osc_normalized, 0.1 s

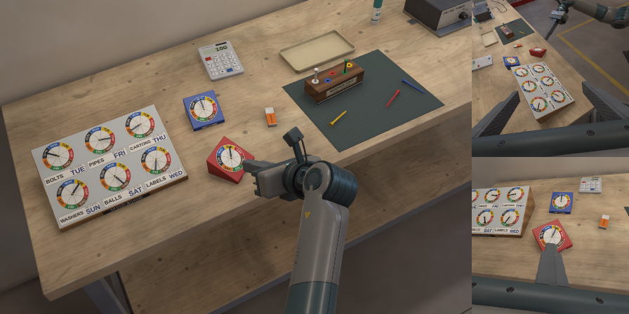R 722 -282 927, 44 70 -56, 73 -65 -24, 0. L 555 182 1136, 25 -71 -66, -94 -34 1, 128. Camera 152 -497 1685, 59 25 -77, 32 -95 -7

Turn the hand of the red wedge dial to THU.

[0.053, 0.070, 0.009, 0.000, 0.000, 0.000, 1.00, 0.000, 0.000, 0.000, 0.000, 0.000, 0.000, -1.00]
